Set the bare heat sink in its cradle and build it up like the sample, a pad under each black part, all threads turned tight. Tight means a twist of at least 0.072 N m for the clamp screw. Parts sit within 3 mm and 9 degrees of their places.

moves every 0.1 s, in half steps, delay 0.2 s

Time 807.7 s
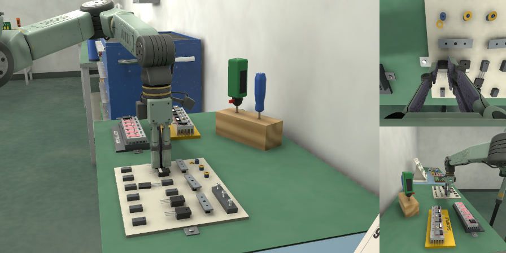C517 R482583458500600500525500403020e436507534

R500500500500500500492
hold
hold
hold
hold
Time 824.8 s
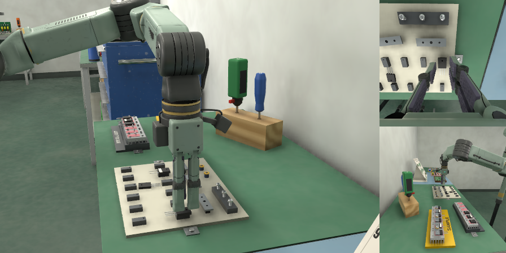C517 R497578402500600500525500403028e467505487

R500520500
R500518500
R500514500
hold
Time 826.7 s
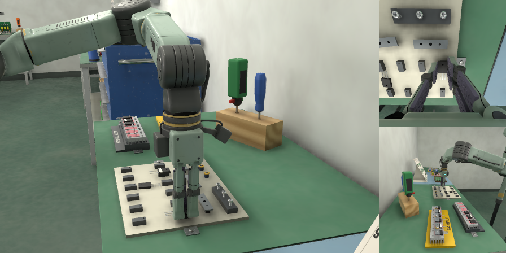C517 R497581402500600500525500403019e468506487

R480444561
R471464586
R467486600
R464498605e450500598
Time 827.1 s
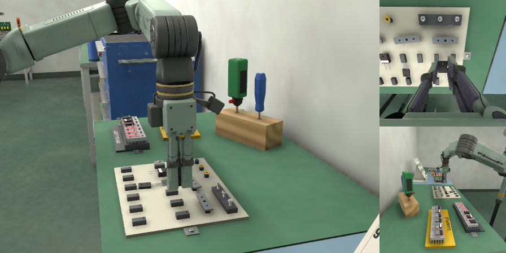C517 R493571414501600500525500403019e462499498

R465502603e444500591
R464502605e436498589
R463500607
R464500605
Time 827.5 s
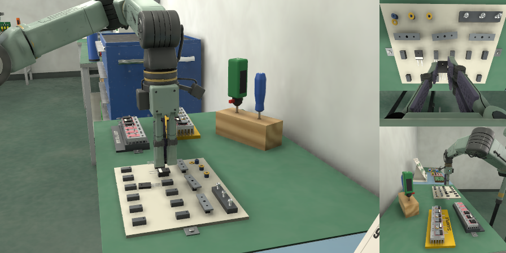C517 R484570436500600500526500403019e449499519

R464502605
R464500605
R464500605
R464500605
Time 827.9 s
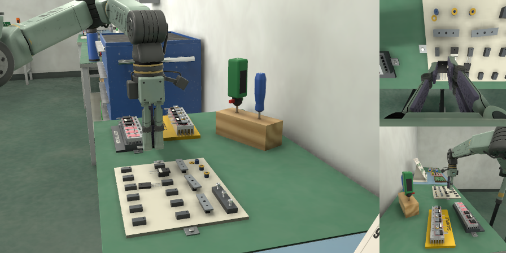C517 R476570459500600500525500403019e430499536

R465502603e398516553
R465502603e396518545
R466500606e394516535
R465500603e396516527
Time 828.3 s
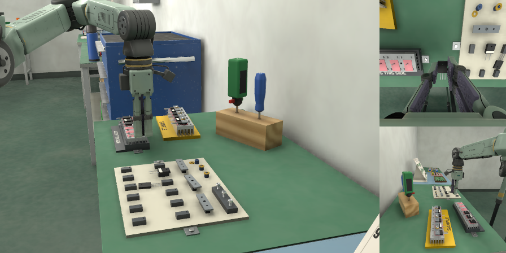C517 R468570481500600500525500403019e407502547

R465500603
R466502597
R469506590
R478514565
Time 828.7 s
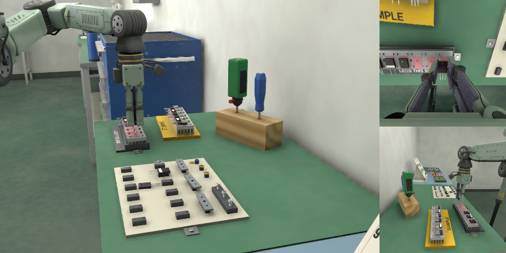C517 R460571503500600500525500403019e384506552

R486520540
R495514518
R500504504
hold
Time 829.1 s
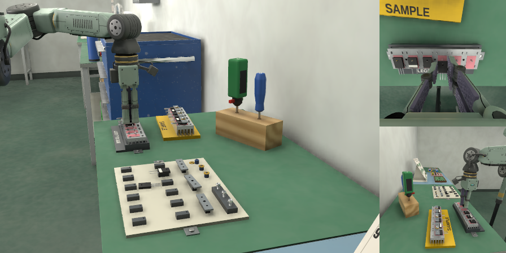C517 R457574513500600500525500403019e376508552

hold
R501502498
R501506498500502500500
R501510498
R501512498
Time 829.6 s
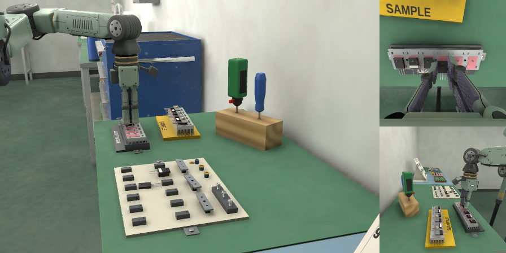C517 R457574513500600500525500403019e376508552

R501514498
R500512500
R500506500
R500502500
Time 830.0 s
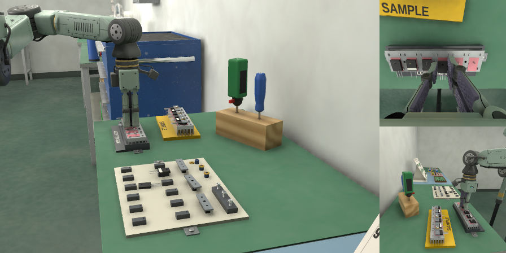C517 R457577513500600500525500403019e376510553

hold
hold
R500500500500500500510
R500500500500500500505
hold
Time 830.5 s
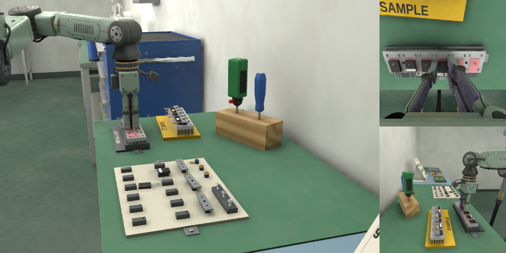C517 R457577513500600500525500403020e376510553

hold
hold
hold
R503482495
R506466483
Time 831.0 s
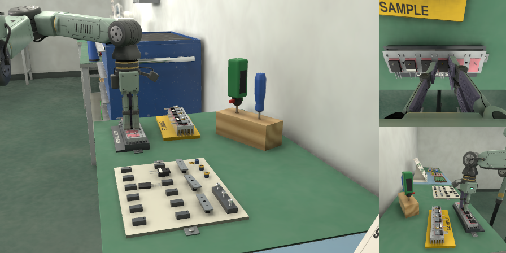C517 R457577513500600500525500403025e376510553

R518466457500500500503
R529478431
R536488413
R537496411
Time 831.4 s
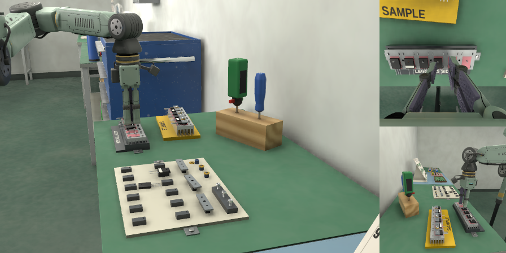C517 R460571506500600500525500403026e385505552

R537500407
R539502407e600496475
R539500407
R539500407
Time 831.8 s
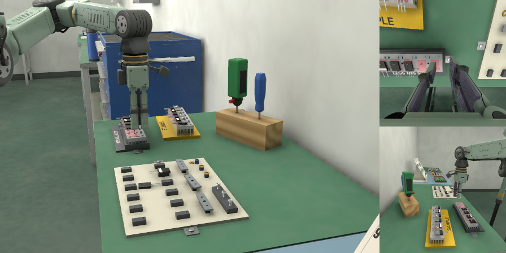C517 R468570487499600500525501403028e406502548

R536500408
R537500407
R538500409
R537504411
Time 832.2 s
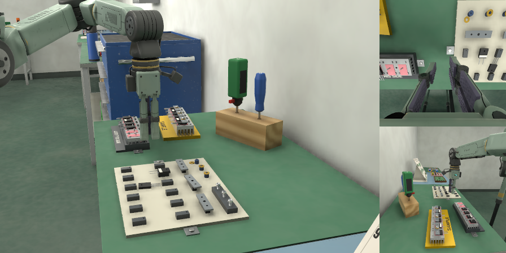C517 R476571467499600501525501403028e427500538

R532514424
R524524445
R514532469
R505534487
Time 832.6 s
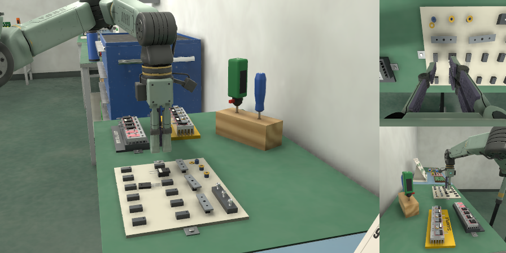C517 R484573449499600501525501403028e442501527

R502522496
hold
hold
hold
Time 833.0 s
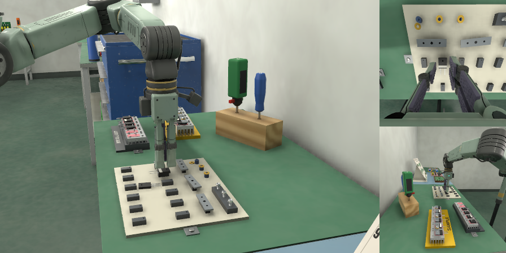C517 R485578446500600500525500403028e444503525

R497506501
R497512501
R497516501
R500518500
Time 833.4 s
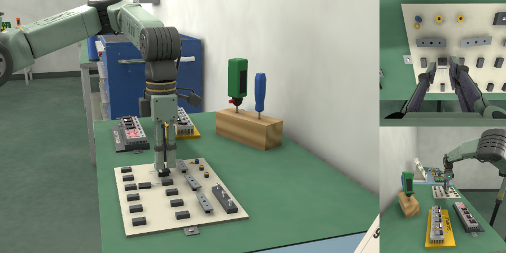C517 R485579447500600500525500403028e444503526

R500516500
R500514500
hold
hold
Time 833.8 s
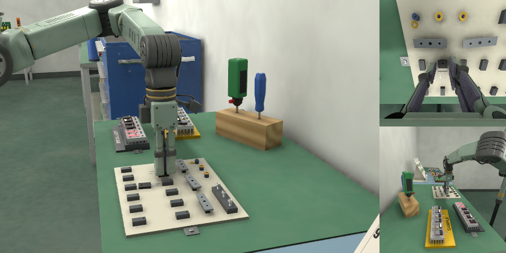C517 R485583447500600500525500403028e445505526

R500500500501500498486
hold
hold
hold
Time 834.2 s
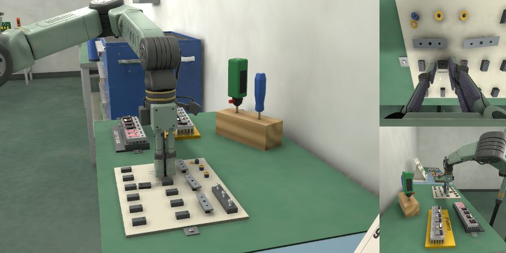C517 R485583447500600501525500403022e445505526

hold
hold
R500498500500500500492
hold
R500500500
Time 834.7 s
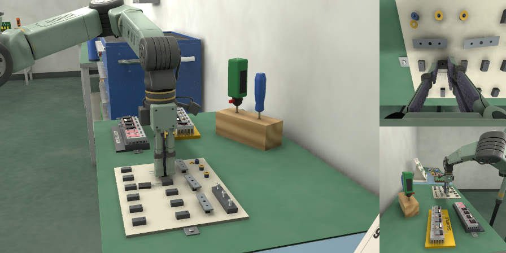C517 R485583447500600500525500403020e445505526

hold
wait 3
R500480500
R497458505
R489444526e469484525
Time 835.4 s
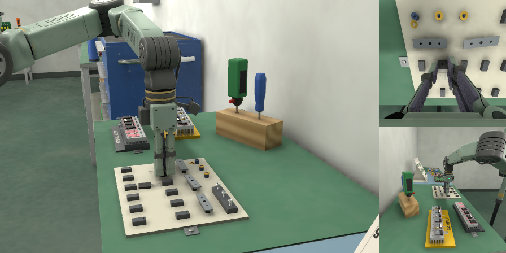C517 R485583447500600500525500403019e445504526

R479444550e449486541
R469462574e429488555
R461484588499500502500e415492560
R460498592e409502559
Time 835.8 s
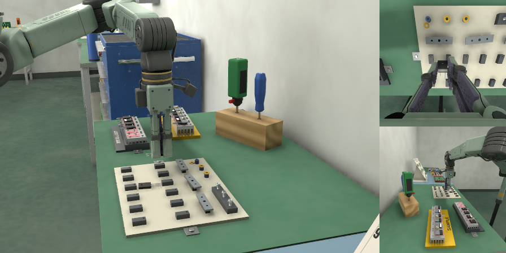C517 R482571454501600500525500403019e434500534

R459500596e405506554
R459500596e400510550
R461500593
R459502593
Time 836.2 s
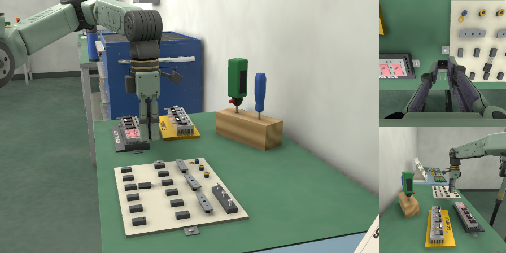C517 R473570474501600499525499403019e413501545

R459500593
R462502586
R467506577
R475514557
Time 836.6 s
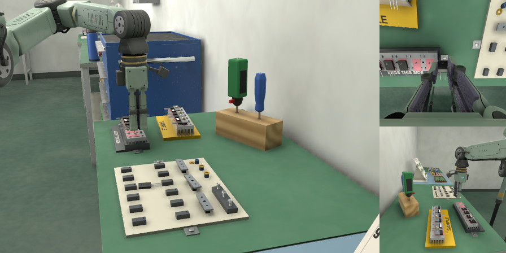C517 R464570494500600499525499403019e391504551

R485518533
R494514515
hold
hold
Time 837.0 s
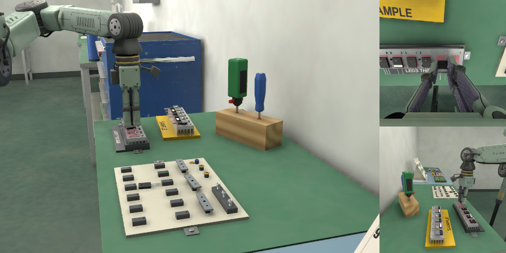C517 R459573504500600500525500403019e382507552

hold
R503504499500498500500
R503506499
R500510500
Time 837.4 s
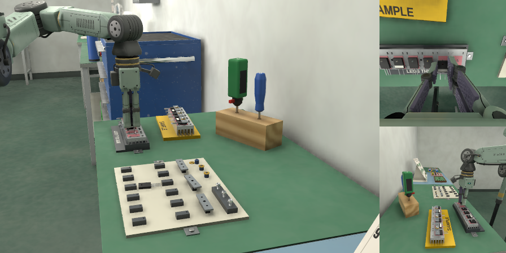C517 R459574504500600500525500403019e382507552

R500512500
R500514500
R500512500
R500508500
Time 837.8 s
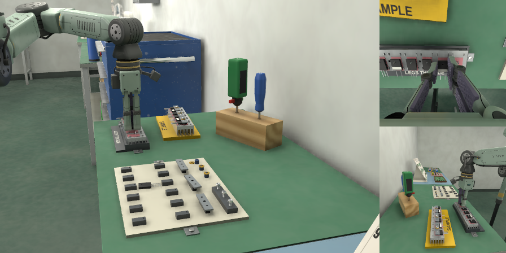C517 R459576504500600500526500403019e383508552

hold
hold
R500500500500500500510
R500500500500500500505
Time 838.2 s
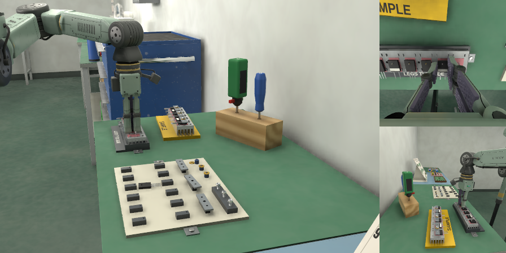C517 R459577504500600500526500403019e383508552

hold
hold
hold
hold
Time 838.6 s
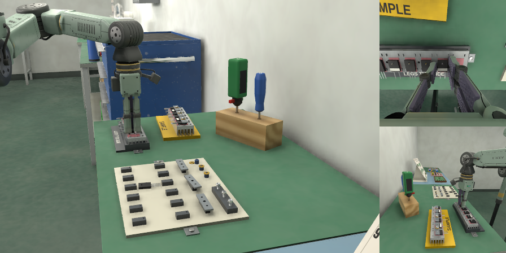C517 R459577504500600500526500403025e383508552

R503482495501500498500
R506466483502498496500
R515466454502496492500
R523478424503494486500
R530490407505494482500e571482489
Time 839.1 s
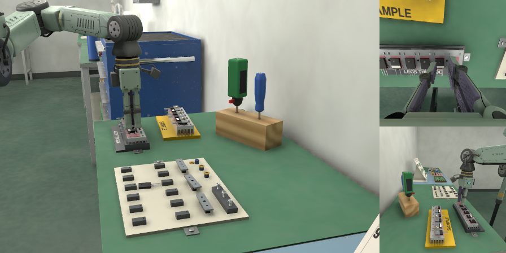C517 R461572500503600501527500404025e385505552

R532496404505494482500
R530498403503494481500
R530500398501494480500
R531500401501494480500e603486457
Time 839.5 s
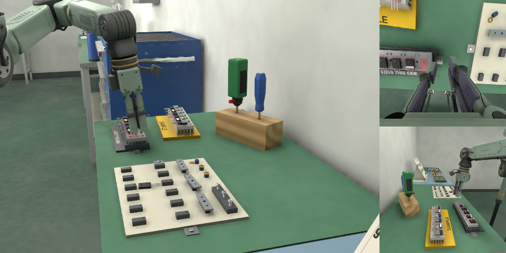C517 R467570479516599505531500405025e403500548

R532500399503494481500e618514455
R533500402503494481500e616514445
R532500404501492480500
R530500403501494480500
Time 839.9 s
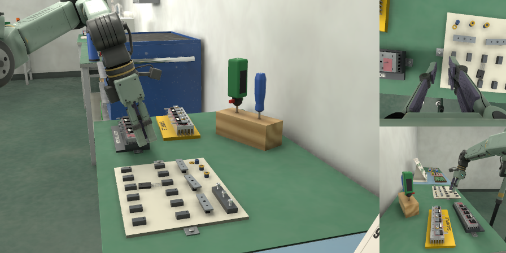C517 R475570458529595509535498407025e428499537

R528504406500494482500e598520420
R525514421501496485500e585536427
R520526440500496487500e562526437
R512534463
